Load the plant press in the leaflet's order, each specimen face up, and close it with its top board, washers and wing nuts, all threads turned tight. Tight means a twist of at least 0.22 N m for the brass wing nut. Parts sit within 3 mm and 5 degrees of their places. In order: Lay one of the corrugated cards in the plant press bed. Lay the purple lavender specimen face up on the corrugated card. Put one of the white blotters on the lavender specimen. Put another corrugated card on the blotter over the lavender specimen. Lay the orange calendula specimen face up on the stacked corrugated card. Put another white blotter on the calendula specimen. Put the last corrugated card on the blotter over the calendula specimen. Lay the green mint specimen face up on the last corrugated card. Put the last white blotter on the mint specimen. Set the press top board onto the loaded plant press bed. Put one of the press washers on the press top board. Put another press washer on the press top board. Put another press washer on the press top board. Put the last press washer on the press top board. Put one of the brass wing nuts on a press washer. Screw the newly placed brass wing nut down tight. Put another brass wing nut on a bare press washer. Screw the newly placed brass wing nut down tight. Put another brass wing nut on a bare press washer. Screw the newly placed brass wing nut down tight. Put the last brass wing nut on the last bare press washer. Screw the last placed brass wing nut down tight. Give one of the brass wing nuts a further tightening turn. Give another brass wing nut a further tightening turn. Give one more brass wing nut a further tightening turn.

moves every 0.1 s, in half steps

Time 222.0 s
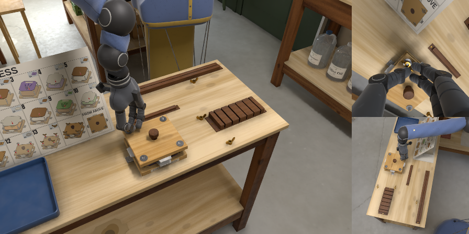C544 R466665411507600503538495592000t500489676i515512678m485509677e395556497

R501498508494500515500t500480501i500515500m500516501
R501498506494500511500t500476500i500515500m500517501
R501496506497500507500t500479499m500513500
R503496504499500504500t500495500
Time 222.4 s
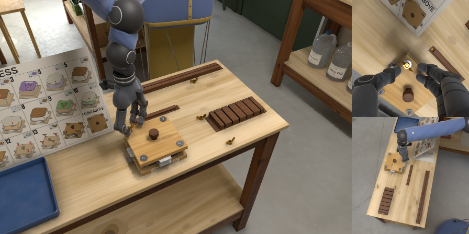C544 R465666412501600500539500592041t500464676i515527678m485527678e398554496

Rt500504500
hold
hold
R478496512e483502505
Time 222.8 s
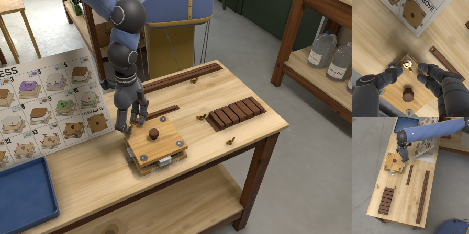C544 R466666412500600500539500592036t500469676i515528678m485528678e399554496

R459496525e462498514
R464496542e452498518
R488498555e462498516
R522498551t500502500
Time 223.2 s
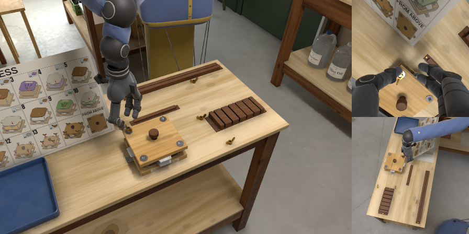C544 R460666420500600499539501592038t500467677i515528678m485528678e390552500

R546498533t500504500
R557496503
R555498475t500504500
R527498455t500502500
